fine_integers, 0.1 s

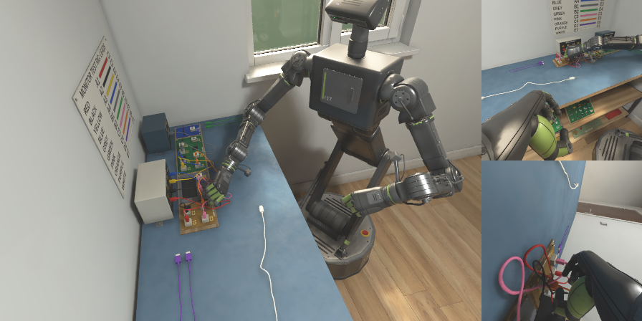R 661 -186 57, 75 -42 -51, 51 86 5, 12, tips 17 28 106, 17 66 108, 7 44 75, -10 40 66, -21 39 60. L 362 260 136, -29 -42 -86, -82 57 0, 15, tips 17 -26 107, 17 -68 108, 7 -44 74, -10 -40 66, -21 -39 60. Base. Camera 1031 528 898, -47 -60 -65, -74 67 -9
66070,-18633,5700,5876,20327,-2723,1200,1738,2798,10618,1731,6636,10771,660,4360,7459,-997,4020,6621,-2129,3903,5956,36204,25982,13617,12313,-23497,3336,1528,1722,-2569,10667,1731,-6803,10803,652,-4391,7413,-1006,-4013,6619,-2148,-3874,5990,0,0,0

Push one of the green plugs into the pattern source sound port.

65310,-18260,6476,5872,20328,-2723,1134,1738,2897,10618,1725,6638,10823,660,4365,7474,-1001,4053,6603,-2103,3891,5963,36200,25977,13619,12311,-23496,3341,1570,1732,-2540,10688,1778,-6820,10779,652,-4405,7348,-1009,-4018,6612,-2121,-3867,5995,0,-4,-5
